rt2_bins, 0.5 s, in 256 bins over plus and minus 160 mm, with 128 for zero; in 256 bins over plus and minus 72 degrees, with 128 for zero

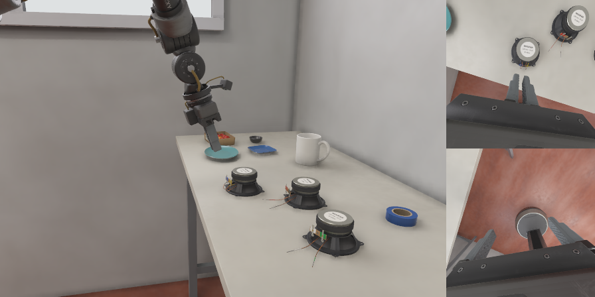R 523 69 1159, 0 0 -100, 0 -100 0, 110. L 326 733 969, 19 27 -94, 79 -62 -1, 9. Camera 790 45 1192, -52 81 -27, 84 54 1

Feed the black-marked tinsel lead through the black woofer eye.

0 128 128 128 128 128 128 0 139 135 131 135 139 89 233
